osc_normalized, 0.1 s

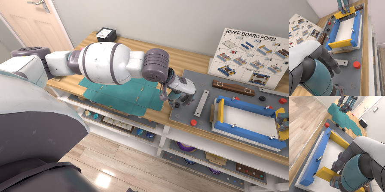R 636 -328 116, 14 9 -99, -9 99 8, 6, tips 23 42 154, 33 66 155, 6 71 154. L 481 100 146, 0 0 -100, -71 70 0, 33, tips 21 -32 153, 30 -85 155, 6 -85 154. Base. Camera 108 40 675, 49 32 -81, 55 -84 0

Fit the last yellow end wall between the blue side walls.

[-0.001, -0.001, -0.012, -0.012, -0.007, -0.001, 1.00, 0.000, 0.000, 0.000, 0.000, 0.000, 0.000, 0.000, 0.000, 0.000, 0.000, 0.000, 0.000, 0.000, 0.000, 0.000, 0.45, 0.000, 0.000, 0.000, 0.000, 0.000, 0.000, 0.000, 0.000, 0.000, 0.000, 0.000, 0.000]
